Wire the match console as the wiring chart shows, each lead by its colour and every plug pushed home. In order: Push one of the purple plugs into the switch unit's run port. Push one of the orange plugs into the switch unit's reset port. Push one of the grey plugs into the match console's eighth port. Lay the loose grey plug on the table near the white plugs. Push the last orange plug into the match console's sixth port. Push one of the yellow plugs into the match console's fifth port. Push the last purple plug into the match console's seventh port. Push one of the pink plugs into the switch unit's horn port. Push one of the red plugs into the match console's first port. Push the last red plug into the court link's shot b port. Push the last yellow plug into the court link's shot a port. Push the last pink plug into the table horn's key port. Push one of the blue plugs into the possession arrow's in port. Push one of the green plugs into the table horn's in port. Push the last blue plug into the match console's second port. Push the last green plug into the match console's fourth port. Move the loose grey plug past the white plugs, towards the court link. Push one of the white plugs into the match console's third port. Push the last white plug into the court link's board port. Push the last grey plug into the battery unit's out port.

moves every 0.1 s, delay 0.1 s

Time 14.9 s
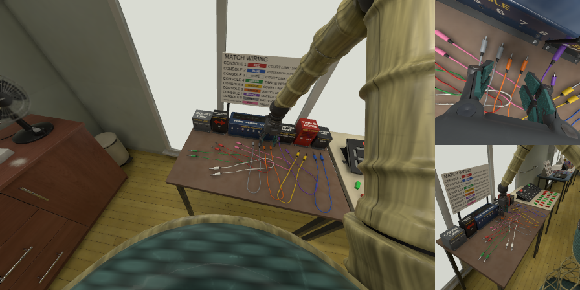C547 R574654398500600500599500487064e572495334

hold
R500510499500500500460
R499519499500501500460
R499523499500501500460
R500519500501500500469
R500511499
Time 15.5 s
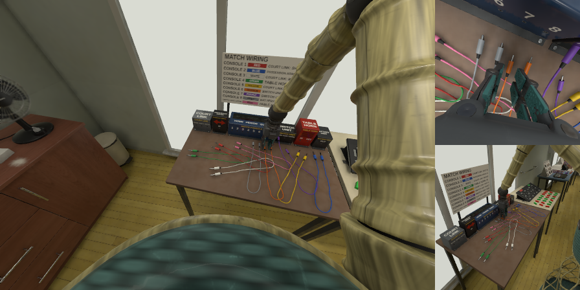C547 R574663397500600500599500486019e572500338

hold
hold
R500500499500500500495
R500500500
R500500500
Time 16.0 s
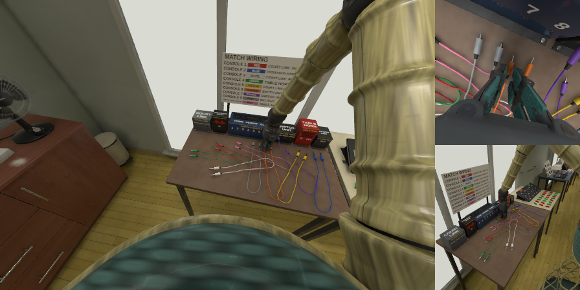C547 R574663398500600500599500486014e572501339

R499505500
R499511500
R500512500
R500509500
R500506499
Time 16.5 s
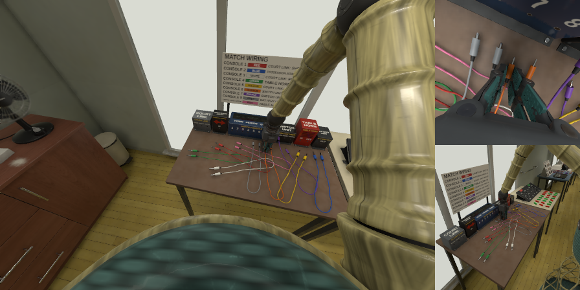C547 R574668398500600500599500486014e572504341

R500505499
R500505499500500500486
R500505499
hold
hold
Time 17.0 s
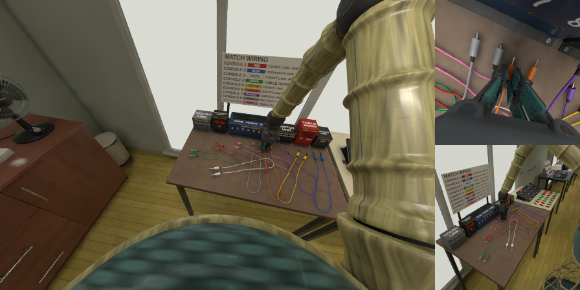C547 R574668398500600500599500486010e573505341

hold
hold
hold
hold
hold
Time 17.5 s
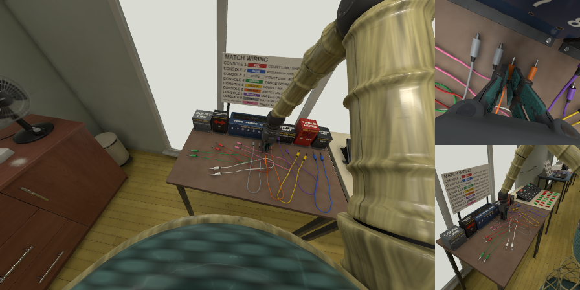C547 R574668398500600500599500486009e573505341

hold
hold
hold
hold
R501491499
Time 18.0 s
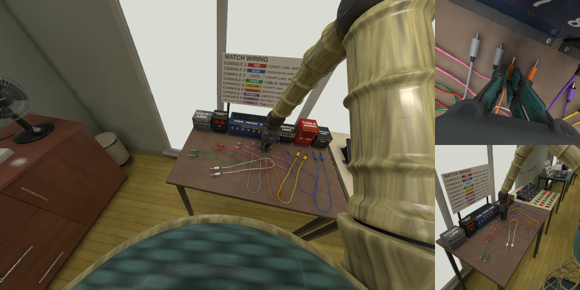C547 R574668398499600500599501486009e573505341

R502477499
R505466499
R513463498500501500500
R533471496500503500500
R551484494499504500500
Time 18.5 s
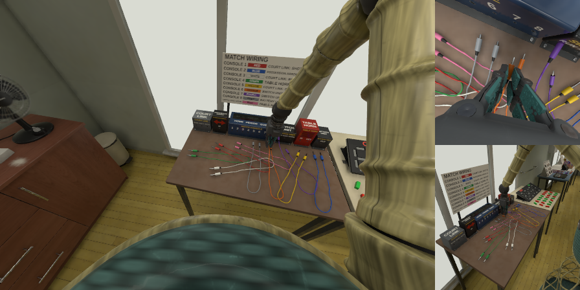C547 R582653397501600501599500484009e577494333

R558493495499505501500
R555498497500505500500
R538507502
R518515506500501499500
R506513505
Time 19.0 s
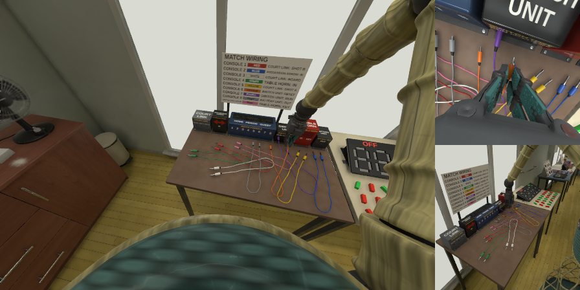C547 R605654397499600500598500478009e592497331

hold
hold
hold
R499500501
hold
